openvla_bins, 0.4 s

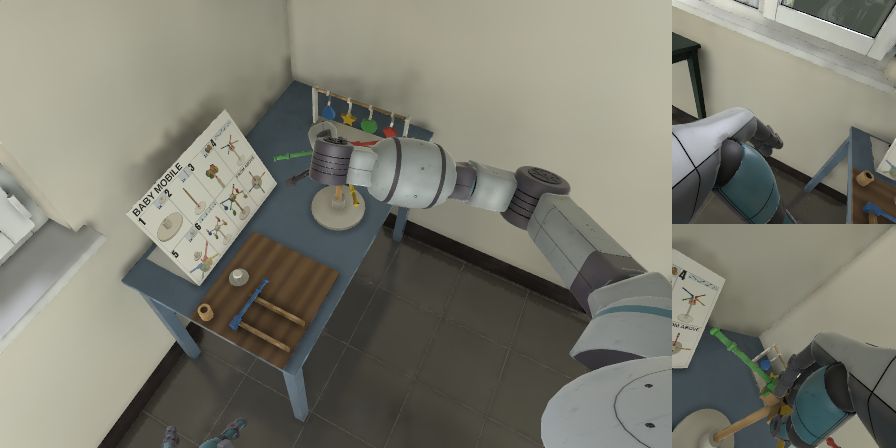R -12 -167 1214, 21 27 94, -24 -92 32, 23, tips 22 36 153, 34 80 154, 9 80 154. L -261 413 955, 4 -18 98, 98 -20 -8, 119, tips 21 14 152, 30 -130 154, 6 -130 154. Base. Camera 1251, 2 -55 -84

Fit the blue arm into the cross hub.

96 178 126 133 69 127 49 128 128 128 128 128 128 128 128 128 128 128 128 128 128 128 255 128 128 128 128 128 128 128 128 128 128 128 128
